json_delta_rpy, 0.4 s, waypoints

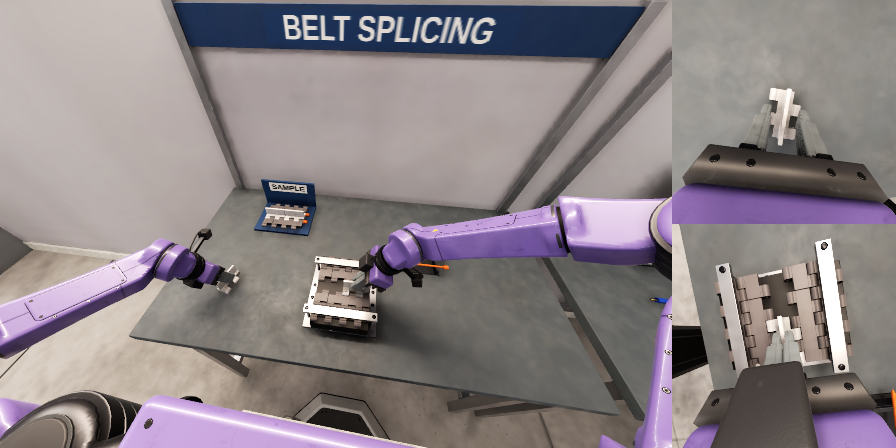R 430 -1 940, -1 46 -89, 100 1 0, 5. L 420 398 895, 37 -9 -92, -24 -97 0, 36. Base. Camera 129 12 1495, 67 10 -73, 15 -99 0

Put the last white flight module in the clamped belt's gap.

{"right": {"position": {"x": -0.1, "y": -0.1, "z": -4.5}, "rotation": {"roll": 0.0, "pitch": -0.1, "yaw": -0.1}, "grip": 0.00}, "left": {"position": {"x": 1.7, "y": -0.8, "z": -4.2}, "rotation": {"roll": 0.0, "pitch": -0.1, "yaw": 0.0}}, "base": {"forward": -0.1, "left": 0.0, "turn_left": 0.0}}
